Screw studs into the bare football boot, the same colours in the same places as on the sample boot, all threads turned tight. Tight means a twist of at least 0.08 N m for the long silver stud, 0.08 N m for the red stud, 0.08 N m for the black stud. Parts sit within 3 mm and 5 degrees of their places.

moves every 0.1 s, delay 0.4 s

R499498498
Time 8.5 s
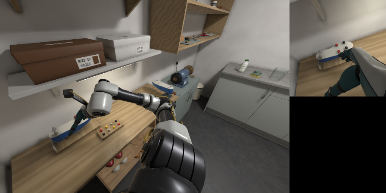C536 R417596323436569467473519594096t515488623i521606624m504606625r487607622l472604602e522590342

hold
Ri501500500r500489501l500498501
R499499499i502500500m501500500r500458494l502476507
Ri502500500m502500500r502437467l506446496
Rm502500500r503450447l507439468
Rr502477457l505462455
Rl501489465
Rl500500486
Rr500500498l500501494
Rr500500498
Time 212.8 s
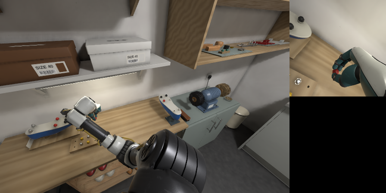C536 R419628365499600501459499591010t515535624i523558625m506561625r490542556l478542551e489624311

R511493507499495500500
Rm499493497
hold
hold
hold
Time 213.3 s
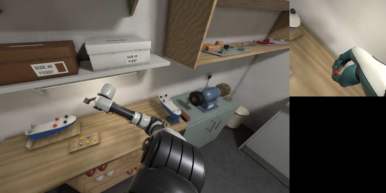C536 R433621376500600501441499581009t514535624i524557625m507561626r490543556l478542551e516608331

R500498499
B499499497
B497497488
B493493473
B489490457
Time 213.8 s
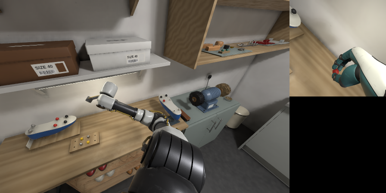C536 R433621376500600500440499580009t514535624i524557625m506561626r490543556l478542551e517608332

B485487444
B483485436
B481483429
B480482425
R499498498 B481483426
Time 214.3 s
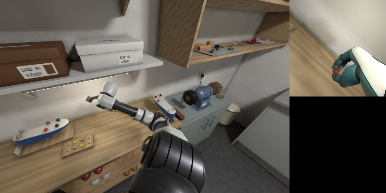C536 R434621376500600500441500580009t514535624i524557625m506561626r490543556l478542551e522608332

B482484431
Rt500510497i498496498 B484486439
B487488450
B490491463
Rt500508498 B494495479
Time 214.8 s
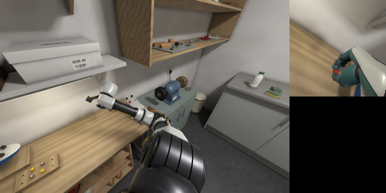C537 R433621376500600500440499580009t514535624i524557625m506561626r490543556l478542551e520608331

Rt500506498i500497499m500494497
hold
Rt500507498m500495498
Rt500508498
hold
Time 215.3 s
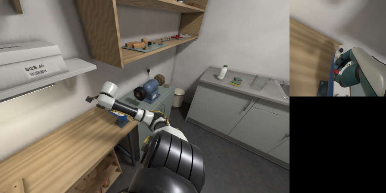C537 R433620376499600500440499580010t514535624i523557625m506561625r490543556l478542551e515608331

hold
hold
hold
hold
R503498517
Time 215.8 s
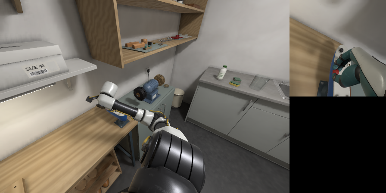C536 R433621376500600500440499580010t514534624i524557625m506561625r490543556l478542551e517608332

R507498535
R510498546
R509499545t500509497m500494497
R508498545t500511497i499497499
R508497541
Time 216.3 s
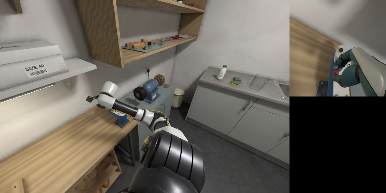C536 R434621381500600501440500580010t514534624i524557625m506561625r490543556l478542551e519604335

R505497526
Rm500493497
hold
Rt500507498i500498499m500495498
hold
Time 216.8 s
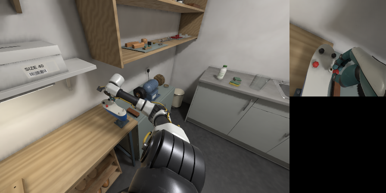C536 R439621403500600500440500580009t514535624i523557625m506561625r490543556l478542551e515598338

R500499499
R500499499500499500500t499508498m500494498
R498501498500492500500t499509497i499497499
R496502496500485500500
R495504495500482500500t500509497
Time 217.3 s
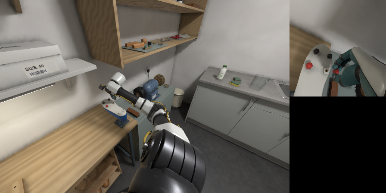C536 R439621404500600500440499580010t515535624i524557624m506561625r490543556l478542551e515599338

R495504496500481500500m500493497
R495504496500481500500
R495503496500482501500
R496504496500482501500
R498505498500483500500
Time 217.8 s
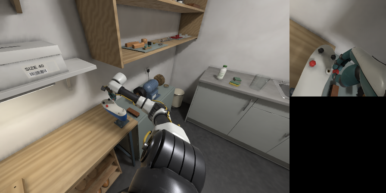C536 R437623403500600500425500567009t514535624i523557624m506561625r490543556l478542551e516597339

R499505498500488500500
R499504498500493500500
R500502498
R500501499500502500500
R500500499500517500500t500513496
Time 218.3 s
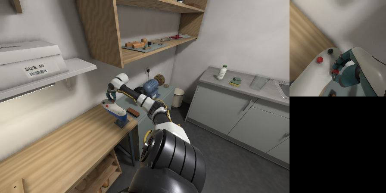C536 R435626402500600500408500540010t514535624i523557624m507561625r490543556l478542551e515596340

R500500499500533500500t500511497i500498500
R500500499501544500500t500513496
R500500499500550500500t500513496i499496499m499493497
R500500500500554500500t500514496m499492497
R500500500500556500500
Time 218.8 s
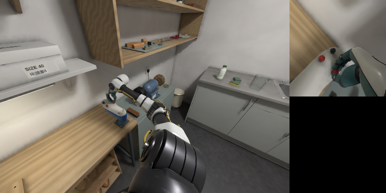C536 R435627402500600500413500550009t514534624i523557624m507560625r490543556l478542551e515598339

R500500500501556499500
R501500499500556499500
R501500499500555499500
R502500499500554499500
R502500498500549498500
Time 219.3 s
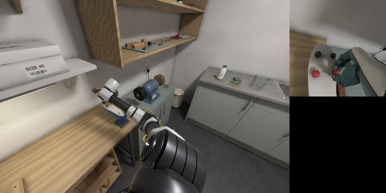C536 R435627403499600500484500599009t515535624i523557625m506560625r490543556l478542551e493610329

R502500498500541498500
R502500497500534499500
R502500497501530499500
R502498497500522499500
R502496497
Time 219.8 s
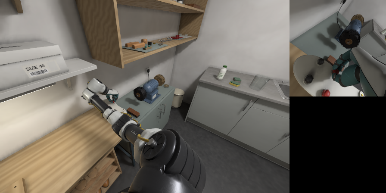C536 R435627403500600500568500574009t515535625i523557625m506560625r490543556l478542551e467599325

R502495497500503500500
hold
hold
R502499497501499500500t500512496
R502501497501498499500t500505498i500498499m500497498
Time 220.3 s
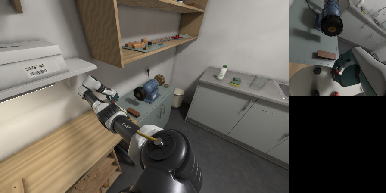C537 R436627403500600499589500545009t515535625i523557625m506561625r490543556l478542551e459587325

R502501497500497499500t500499500i500501500m500501500
R501501497500495500500t500498500i500503500m500503500
R501500497500485500500t499496500i500505500m500505500
R502500498500474500500t499493500i500507500m500506500r500499502l500498502
R502498498500467500500t500495500i500506500m500503500r500498506l501497503
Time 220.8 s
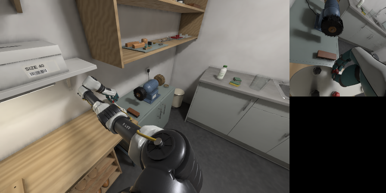C536 R435627403501600500588499547010t515534624i524557625m506561625r490543556l478542551e460589325

R501498499500460500500m500500501r500498504l500498505
R501498498500452500500i500501500m500498500r500497504
R501498499500447500500r500498504l500500502
R501497499500445501500l501500502
R501498499500445501500
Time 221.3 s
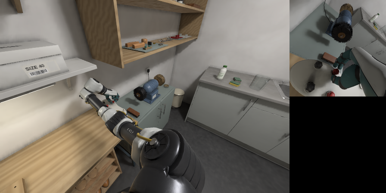C536 R435628403501600500564500577024t515528625i524565625m506567625r490542560l479539553e472604324

R500498498500445501500t500501500r500500502l500500502
R500498498499446501500l500500502
R500497499499447501500r500501501
R500497499499450501500r500501501
R500497500499454501500
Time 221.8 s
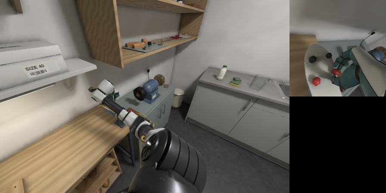C536 R435628403501600501475499597023t515528625i524566625m506565625r490539564l479539557e502609331

R500497500499457501500
R501497501500458501500
R501498500500458501500
R500498499500465501500
R499497498499480501500
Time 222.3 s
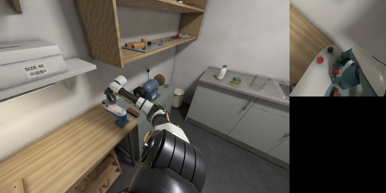C536 R435628402501600500409500542022t515529624i524566625m506565625r490540566l479539559e513596340

hold
hold
hold
R501498498501500500500
Rt500505500i500497500m500496500
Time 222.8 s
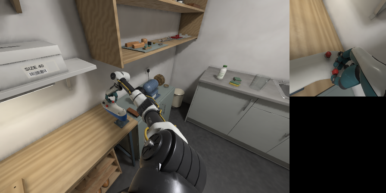C537 R435628403499600499401499488022t515529624i524566625m506565625r490540566l479539559e501592341

R501498498500501500500
R501498498500502500500t500505500i500496500m500495500
R501498498500503500500t500500499i500496500m500495500
R501498498500506500500m500495500
R501498499500518500500i500496500m500495500
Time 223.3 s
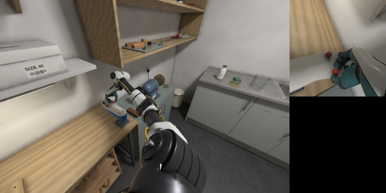C536 R435628403499600500401499488019t515530625i524564625m506563625r490540566l479539559e501592342

R501498499501532499500i500496500m500500499
R501498498501541500500t500499500i500496500
R501498497500543501500t501503500i500500499m500497499
R500498497500543501500t501509498i499498499m500493498r500500498l500500498
R500499499500546500500t502514496i499495498m499491497r500500497l501500497
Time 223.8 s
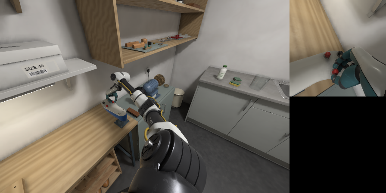C537 R435628403500600500400500507013t515530624i524559625m506557626r490540566l479539559e510594341

R499499499500551500500m499491496
R500499498500555500500t501512496i499494498m499491496r500500497l501501497
R500499498500556500500t500512496i499495498r500500497
R500499498500556499500l500500498
R500499498500556499500r500500497l500500498
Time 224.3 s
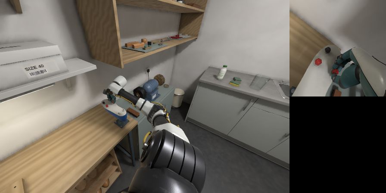C536 R435628403499600500434499575010t516533624i524557625m506558625r490540564l479539557e511604335

R500499498499555499500
R500498498499555499500i499496499m500492497r499500497l500501498
R500498497499548499500
R500498497500538499500
R500498497500532499500r500501499l500501499
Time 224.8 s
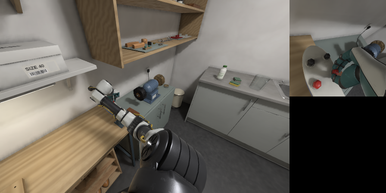C536 R436628403499600501525499597010t515532624i524556624m506557625r491540560l479540554e481609325

R500498498499529499500
R500498497499519500500t500511497i499498499m499492497l500501499
R500498497500508500500t500512497i499497499r500501499
Rm500491496
Rt500508498i500498499m500493497r500502499
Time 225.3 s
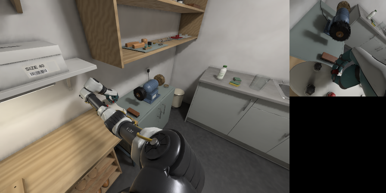C536 R436628403501600501583499555010t515532624i524556625m506558626r490540557l478541552e461591325

hold
Rt500504499i500499500m500496499
R500499498500499500500t500501500i499500500m500499500r500499500
R500499498500497500500t500498500i500502500m500502500
R500499498500496501500t500496500i500504500m500504500
R501499498500491501500t500495500i500504500m500504500
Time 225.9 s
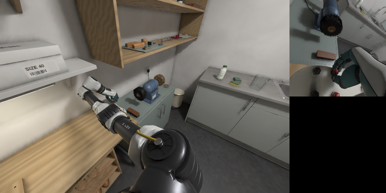C536 R436628403501600500589499545011t515532624i524558625m506558626r490543556l478542551e459588325

R501498498500479500500t500498500
R502498498500470500500
R502498499500463500500i500502500m500503499r500499504l500499501
R502498499500456500500i500502500l501498505
R501497499500449500500i500502500r500499507l500499504
